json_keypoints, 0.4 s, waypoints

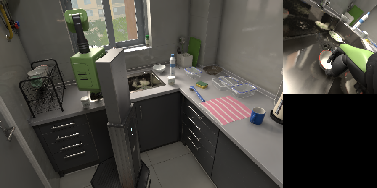R 219 -480 726, -6 -7 -100, -67 -73 9, 23, tips 15 27 125, 21 66 126, 4 66 125, -13 66 122. Base. Camera -541 953 1710, 23 -83 -51, -97 -22 -8
{"arm": {"points": [225.8, -471.5, 845.3, 233.2, -463.7, 723.9, 204.1, -495.4, 727.7], "thumb": [14.8, 27.5, 124.5], "index": [20.5, 65.6, 125.8], "middle": [4.3, 65.7, 124.9], "ring": [-12.9, 66.2, 121.9]}, "base": [0.0, 0.0, 0.000]}

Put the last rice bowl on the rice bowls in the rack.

{"arm": {"points": [221.4, -477.3, 806.0, 229.3, -470.4, 684.5, 196.6, -497.8, 688.4], "thumb": [14.7, 28.3, 124.0], "index": [20.5, 65.6, 125.9], "ring": [-12.9, 66.4, 122.0]}, "base": [-0.3, 0.0, 0.001]}
